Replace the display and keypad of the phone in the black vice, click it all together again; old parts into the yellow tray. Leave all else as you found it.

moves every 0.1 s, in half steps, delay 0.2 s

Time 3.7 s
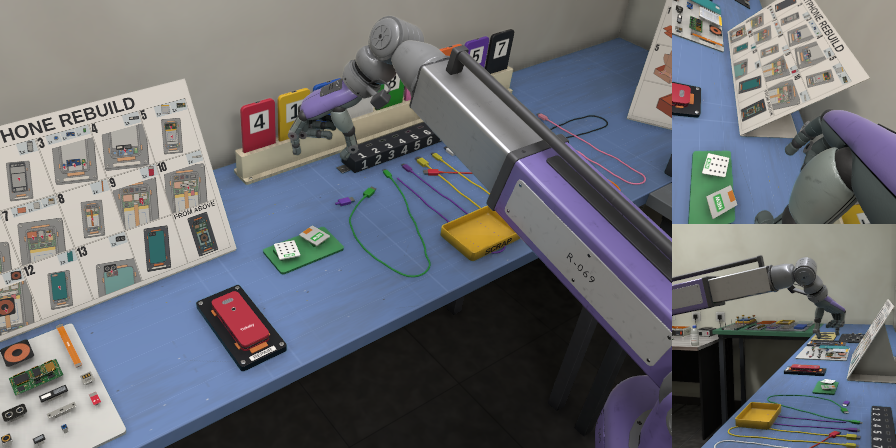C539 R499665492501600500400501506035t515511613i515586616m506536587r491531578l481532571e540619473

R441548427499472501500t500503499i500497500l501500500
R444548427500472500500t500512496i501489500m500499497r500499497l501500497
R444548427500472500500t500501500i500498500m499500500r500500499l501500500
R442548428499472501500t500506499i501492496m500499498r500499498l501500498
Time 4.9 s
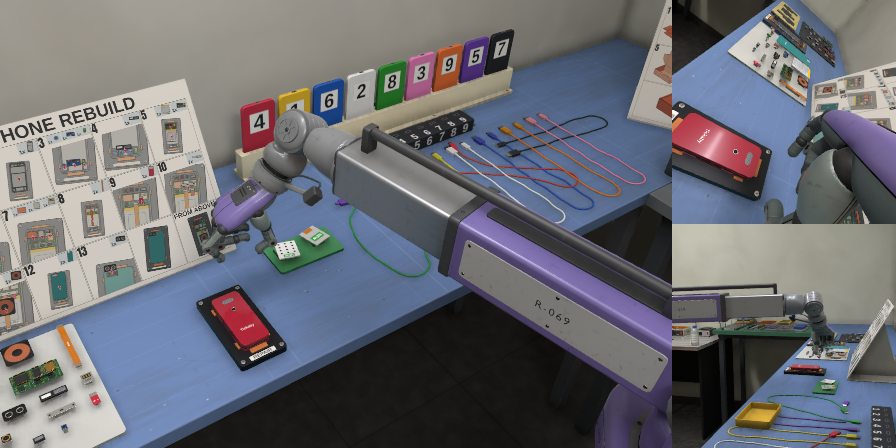C539 R470689458500600500408500460029t515514608i515581609m506536586r491531578l482532569e513639455

R503498500
hold
hold
hold
R503496500
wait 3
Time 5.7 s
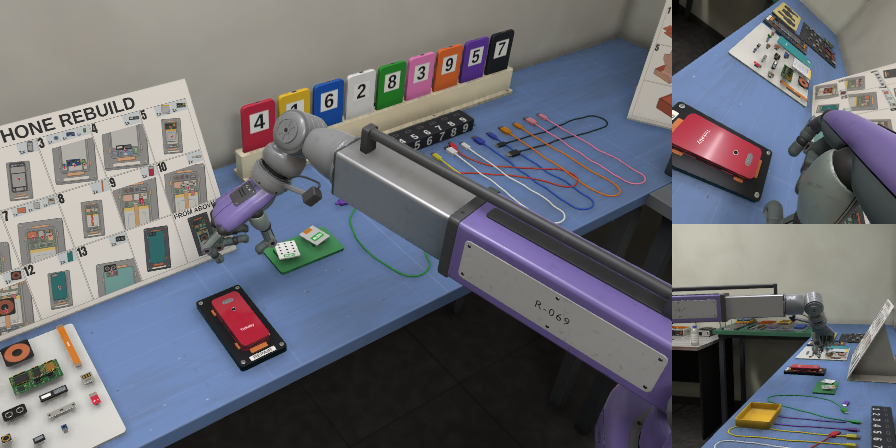C539 R470689458500600500408500460030t515514608i515581609m506536587r491531578l482533570e513639455

R502502490500496500500
R502506479500492500500
R502514460500488500500
R501520445500482500500
R501526439500478500500
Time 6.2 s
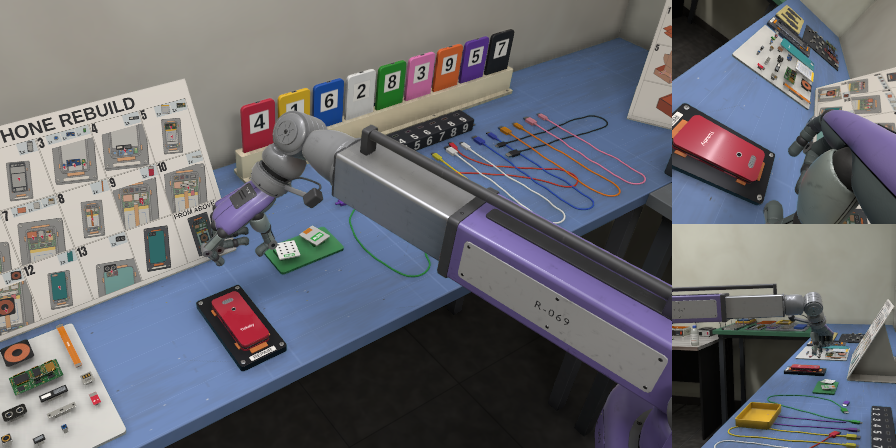C539 R470690455500600500410500457030t515514608i515581609m506536587r491531578l482533570e512641452

R500526446500480500500
R499524463500488500500
R501520480
hold
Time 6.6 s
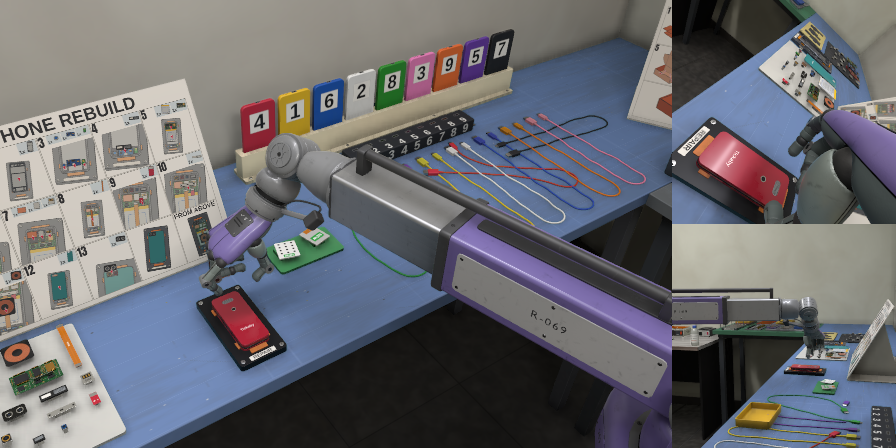C539 R470696443500600501417500445030t515514608i515581609m506536587r491531578l482533570e511645445

R501502499
hold
hold
R503506497502498496500t500498501i500501502
R505514493505498493500
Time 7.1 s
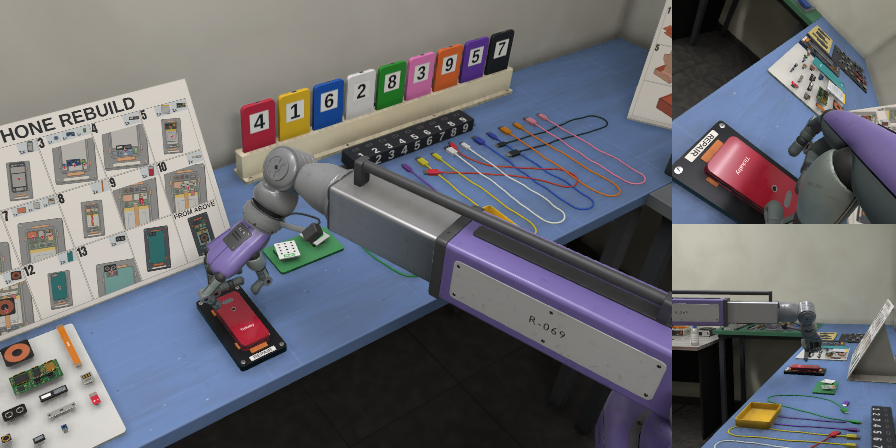C539 R470698442500600500417500444030t515514608i515581609m506536587r491531578l482533570e511647445

R503524489508500488500i500501501
R503530489509500486500
R503528492506500489500
R503522494503500494500
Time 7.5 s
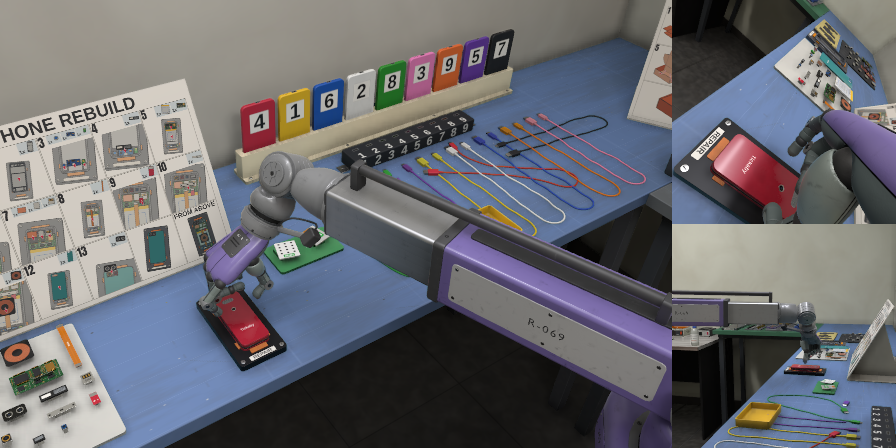C539 R471702440508600505418509444032t515512609i515583610m506536587r491531578l482533570e508649441

R501516499
R501514499
hold
hold
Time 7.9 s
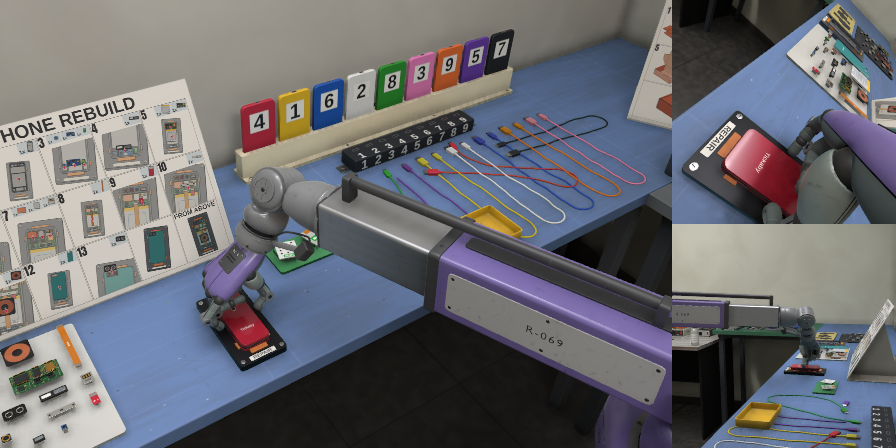C539 R471706440510599506418512444032t515512609i515583610m506536587r491531578l482533570e507652440

R501500501t500502498i500498498
Rt501506496i501495495
Rt502509496i502492496
Rt502508497i501495498
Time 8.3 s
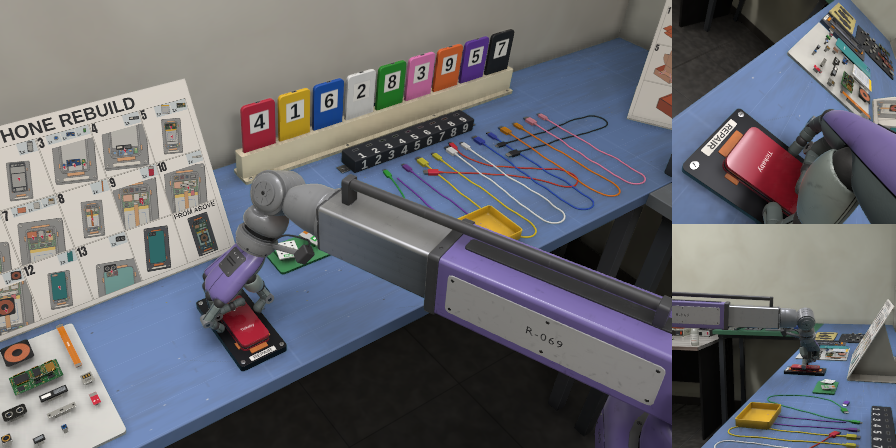C539 R471707440510599506418512444028t515515608i516580608m506536587r491531578l482533570e507652440

Rt500502500m500500499r500500499l501499500
Ri500497499m500499497r500499497l501499498
Rt500504500i501494498m500498496r500499496l501499497
Rt500505499m500498496r500499496l501499497
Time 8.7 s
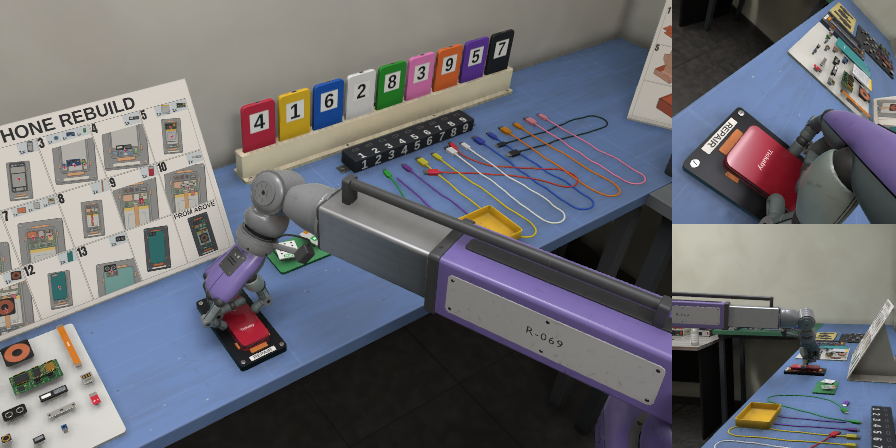C539 R471707440510599506418512444023t516518606i516578606m506536586r491531577l482532569e507652440

Rt500507499i501494498m500499496r500499496l501500497
Rr500499496l501500498
Rm500500497
Rt501507498i501494498r500500497l501500499
R501498499
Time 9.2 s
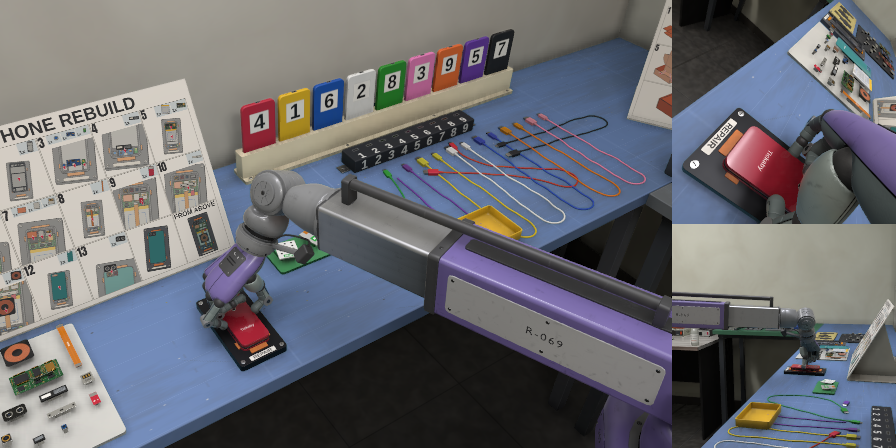C539 R471707440510599506418512444022t516519606i517577606m506534579r492530571l483531564e507652440

Rt501509498i501492497m500499498r500500497l501500499
hold
R501496499t500510498i501490497m500499498r500500497l501500499
hold
R500494500t501511497i502489497m500500498r500500497l501500499
R500492500
R501490499t501513496i502488496m501500497r499500497l501500499
R501488499t501515495i502487496r499500497l501500499
R501486499
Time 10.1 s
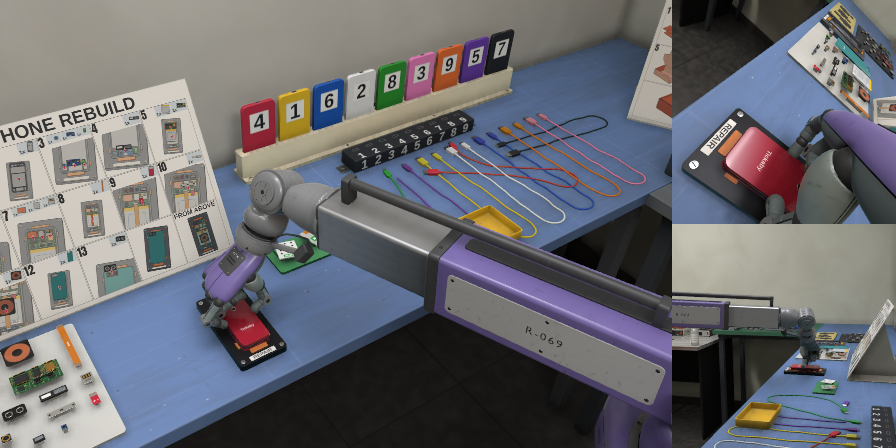C539 R471706440510599506418512444021t516519607i517576606m507533575r492529568l483531561e507652440

R501488499t501516493i502488495m500500498r500500497l501500498
R503490500t501510495i502486494m500500498r500500497
R506486503t500492502i500501501m499502509r499502509l500501507
R506490503i499503502m499503511
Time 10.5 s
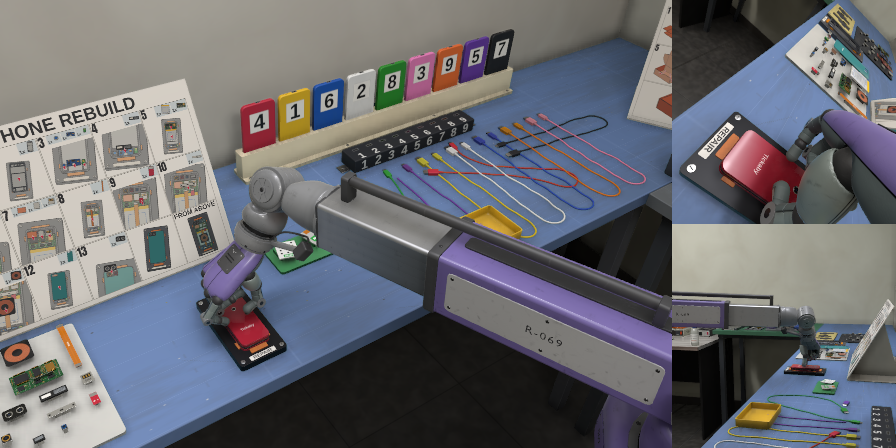C539 R470705439510599506418512444003t517533602i518569604m507533573r492529566l483531559e506650440

R503494500m499503512
Rm500501506r500501503l500500503
Rt500499500m500501502r500500502l500501502
R503496500498500504500t499496501i499503500m500501502r500500502l500501502
